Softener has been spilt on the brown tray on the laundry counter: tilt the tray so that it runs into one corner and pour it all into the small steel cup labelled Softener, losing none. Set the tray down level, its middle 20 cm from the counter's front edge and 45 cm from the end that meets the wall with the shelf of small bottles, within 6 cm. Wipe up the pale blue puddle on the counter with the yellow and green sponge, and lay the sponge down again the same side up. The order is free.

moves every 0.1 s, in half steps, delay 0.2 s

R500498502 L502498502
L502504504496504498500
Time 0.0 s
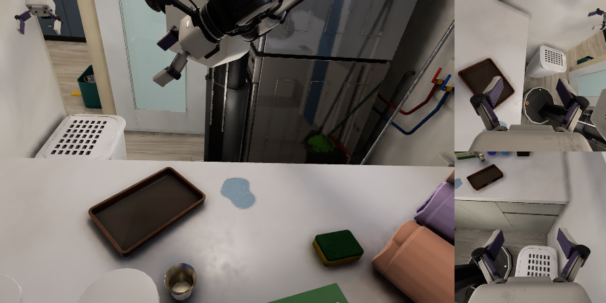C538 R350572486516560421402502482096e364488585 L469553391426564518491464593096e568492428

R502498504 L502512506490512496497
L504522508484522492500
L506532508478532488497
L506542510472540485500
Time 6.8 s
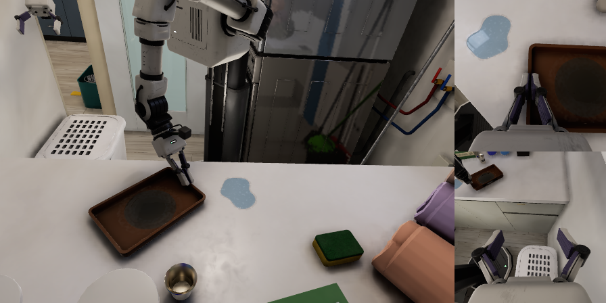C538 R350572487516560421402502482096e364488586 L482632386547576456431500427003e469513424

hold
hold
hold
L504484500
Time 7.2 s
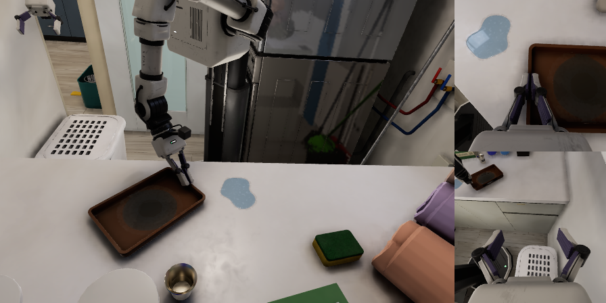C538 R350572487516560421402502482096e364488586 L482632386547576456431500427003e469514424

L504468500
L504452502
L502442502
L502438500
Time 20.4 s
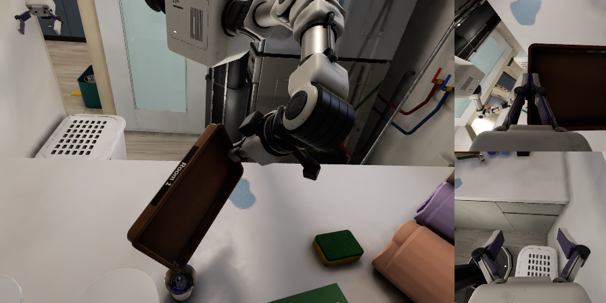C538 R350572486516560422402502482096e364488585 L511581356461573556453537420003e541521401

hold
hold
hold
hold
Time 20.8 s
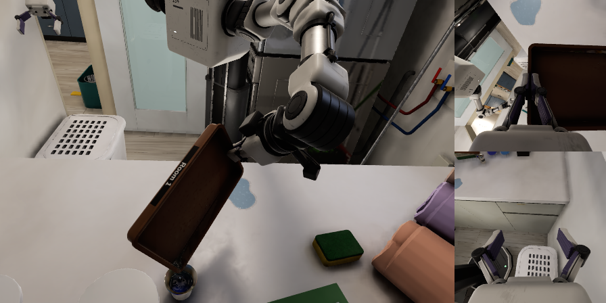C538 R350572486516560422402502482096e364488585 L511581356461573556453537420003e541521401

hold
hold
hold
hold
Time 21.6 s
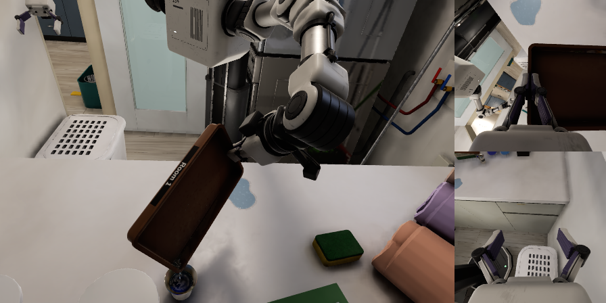C538 R350572486516560422402502482096e364488585 L511581356461573556453537420003e541521401

hold
hold
hold
hold
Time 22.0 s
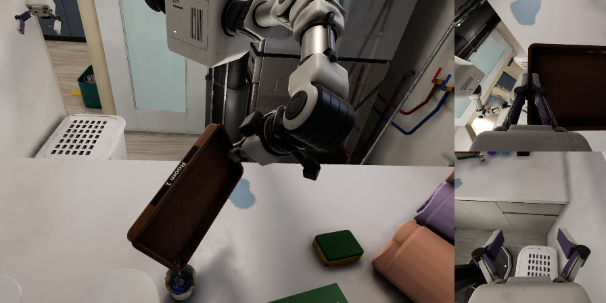C538 R350572486516560422402502482096e364488585 L511581356461573556453537420003e541521401

hold
L492492506496502492500
L484486510494504482500
L472478513489508472500
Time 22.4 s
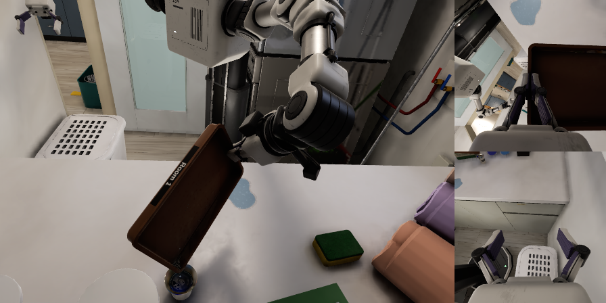C538 R350572486516560422402502482096e364488585 L511581356463574556453537420003e541520402

L462476519483508466500
L455478525479508462500
L453484527477508462500
L449496527475508461500
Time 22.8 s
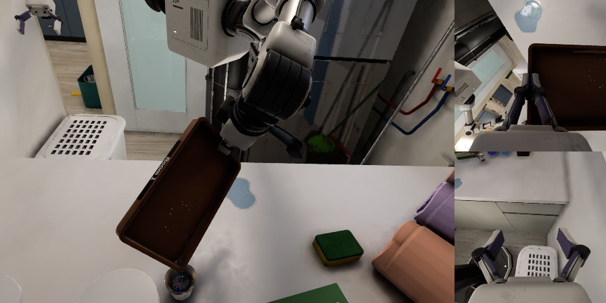C538 R350572486516560422402502482096e364488585 L504578359485586549458539418003e534508405

L445510525471510465500
L442526519469514469500
L440536515469520473500
L440546513468524477500
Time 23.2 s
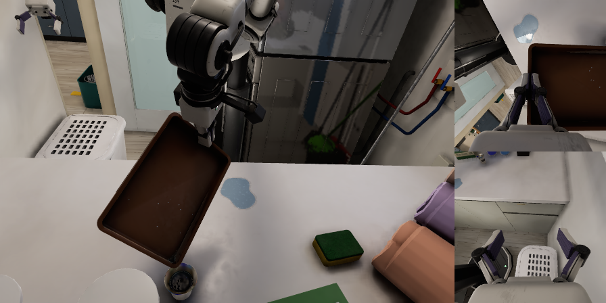C538 R350572486516560422402502482096e364488585 L493580364512594531462533414003e521498411

L442550509466526481500
L446550507466528483500
L448550507468530483500
L448550509468532485500
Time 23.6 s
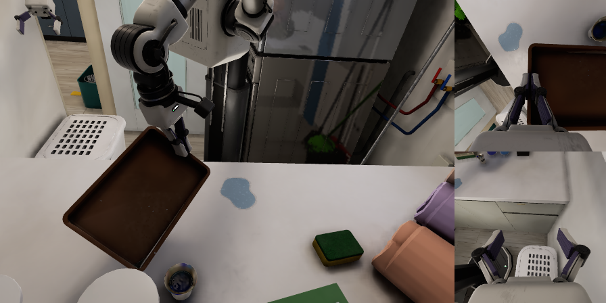C538 R350572486516560422402502482096e364488585 L480591365530595505450520416003e503495417

L448548509470534487500
L448548511470536489500
L446548511470536491500
L442550513472538493500
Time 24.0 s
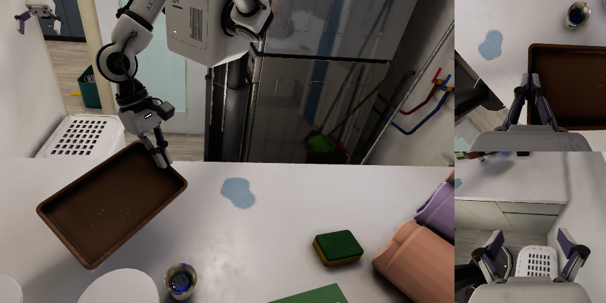C538 R350572486516560422402502482096e364488586 L469601367538590476433509427003e486497423

L438550515474540493500
L436552519478542496500
L434554521480540500500
L442558521484534502500
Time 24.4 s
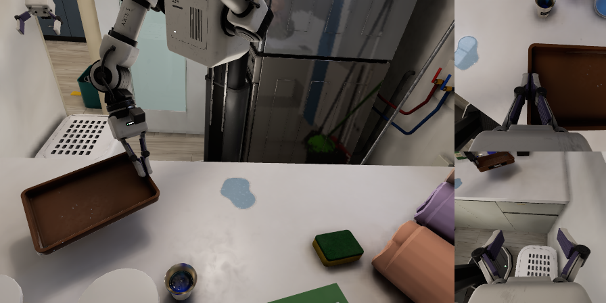C538 R350572487516560422402502482096e364488586 L456612370532581450415501447003e469503431

L456560517488526504500
L478562510494516504500
L494556502
L502544498
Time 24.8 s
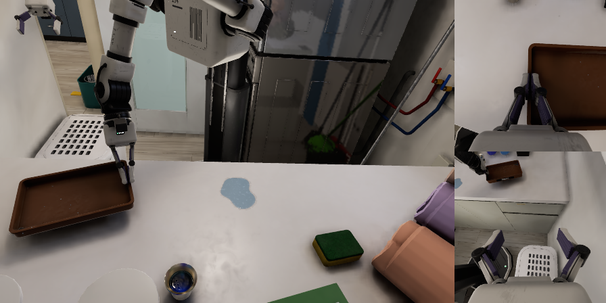C538 R350572487516560421402502482096e364488586 L446624374521576439407497464003e459513435

L504530498
hold
L502502502
hold
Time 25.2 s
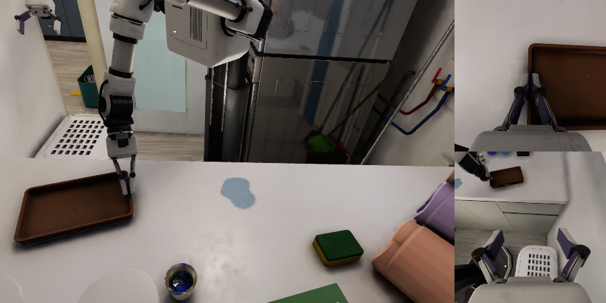C538 R350572486516560422402502482096e364488586 L446632374520576439406496465003e458518433

hold
hold
hold
L504498500
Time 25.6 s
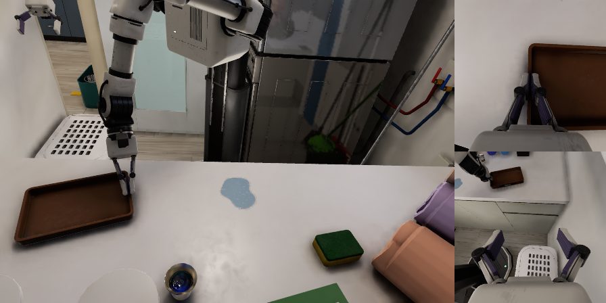C538 R350572487516560421402502482096e364488586 L446631374520576439406497465003e458518433

L506498498
L506498496
hold
hold
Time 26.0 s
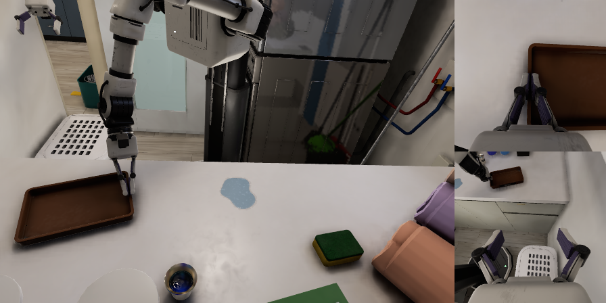C538 R350572487516560421402502482096e364488586 L447632374520576439406497465003e458519432

hold
hold
L504500500500500500529
hold
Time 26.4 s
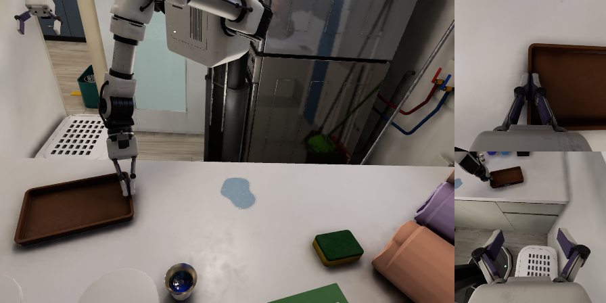C538 R350572487516560421402502482096e364488586 L447632373520576439406496465003e459519432

hold
hold
hold
hold
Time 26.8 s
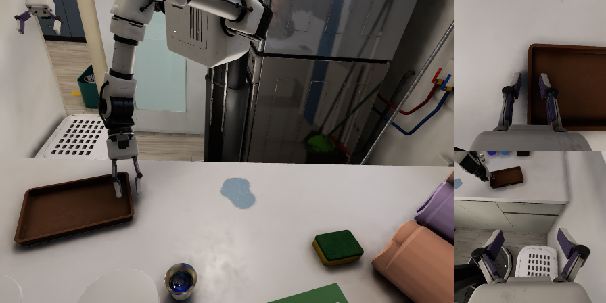C538 R350572487516560421402502482096e364488586 L447632373520576439406497465035e459519432

hold
L504478502
L506454500500498500500
L514430494498494500500
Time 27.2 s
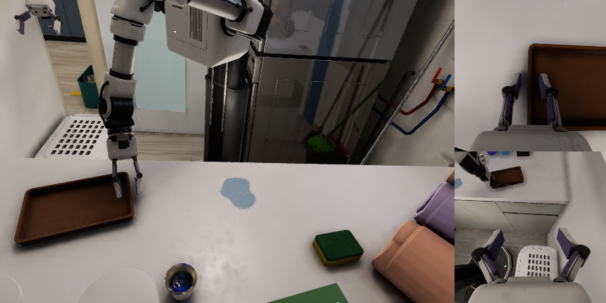C538 R350572486516560422402502482096e364488586 L447630373520576439406497465035e459518432

L530420487498488498507
L565432471498474496500
L595456460498460494511
L613480454498452492500
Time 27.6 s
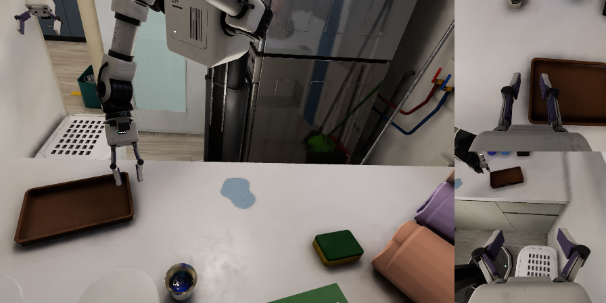C538 R350572487516560421402502482096e364488586 L453616371526575440410497457042e465507433

L619494454500448492506
L621500458500448492500
L623500462500450490506
L623500466500450490500
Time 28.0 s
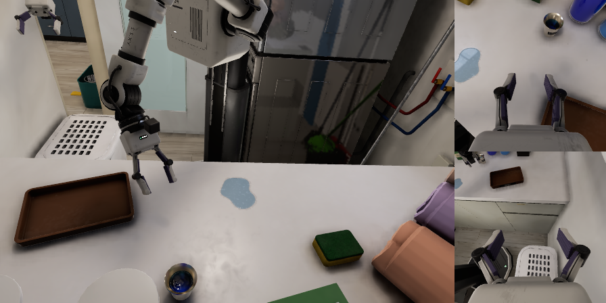C538 R350572486516560421402502482096e364488586 L475613361548574453430501429054e479508420

L623502468502452492506
L621502468502454492500
L621502468502456494506
L623502468502458494500
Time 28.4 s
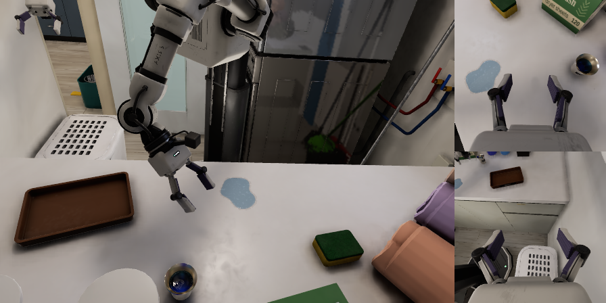C538 R350572487516560421402502482096e364488586 L499614353564572474458505410067e495514409

L623500470500460494505
L623500472498462494500
L623498472498464496505
L623496474496466496500
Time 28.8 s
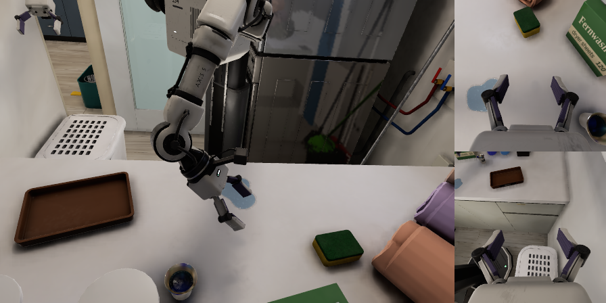C538 R350572486516560421402502482096e364488586 L524614346571570494485507401079e511521401

L622494478496468496505
L620490480494470496500
L616488484492474496500
L604488490492478494500
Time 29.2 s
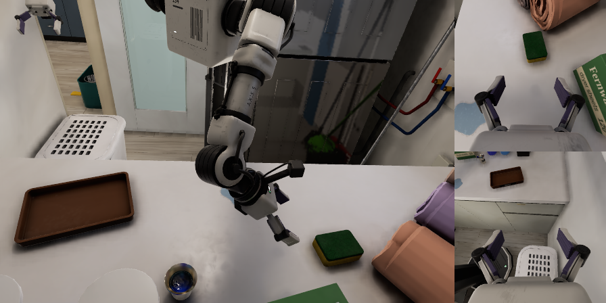C538 R350572486516560421402502482096e364488586 L548613341571570510509505401090e526529398

L584488494494482494503
L558490497496488496500
L538494499496494496500
L518496502
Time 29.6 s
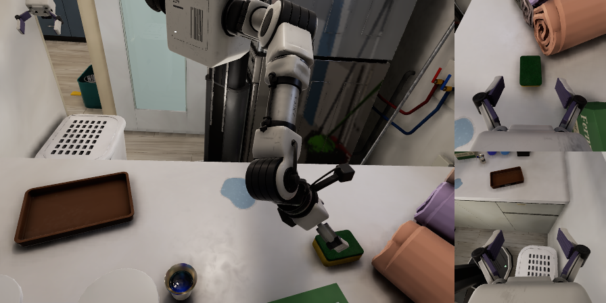C538 R350572486516560422402502482096e364488586 L565611338570569517522502402093e535534397

hold
hold
L500496502
hold
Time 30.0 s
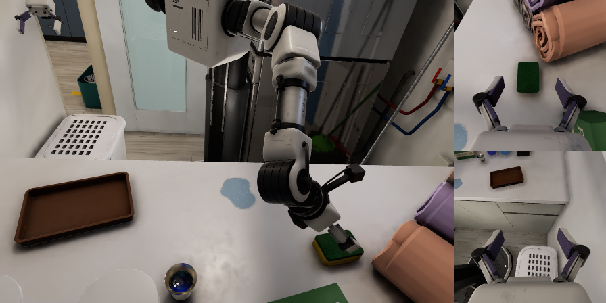C538 R350572486516560422402502482096e364488585 L568611338571568517523500403093e536534397

hold
hold
L500496504500498500500
hold
